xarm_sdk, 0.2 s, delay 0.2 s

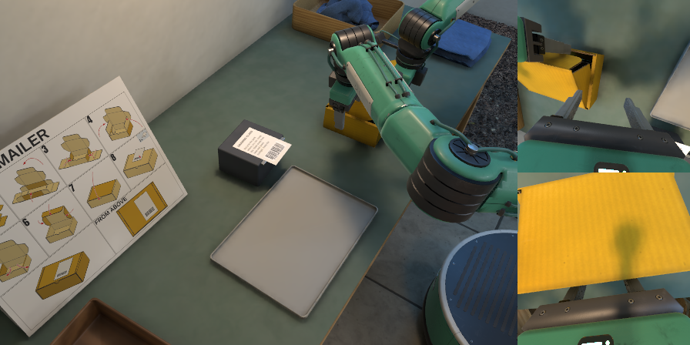R 573 67 78, 4 0 -100, 7 -100 0, 61. L 637 219 124, 2 -26 -97, -5 96 -26, 80. Base. Camera 335 1044 838, 37 -56 -74, -82 -57 1
right.set_servo_cartesian([572.9, 66.8, 78.1, 179.9, -2.0, 4.0])
right.set_gripper_position(472)
left.set_servo_cartesian([636.8, 218.8, 123.9, -164.8, 0.5, -177.0])
left.set_gripper_position(618)
base.move(0.0, 0.0, 0.0)

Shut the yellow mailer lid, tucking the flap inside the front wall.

right.set_servo_cartesian([574.4, 66.5, 71.2, 179.8, -2.0, 4.0])
right.set_gripper_position(471)
left.set_servo_cartesian([635.4, 191.4, 104.1, -165.2, 0.5, -177.1])
base.move(0.0, 0.1, 0.0)
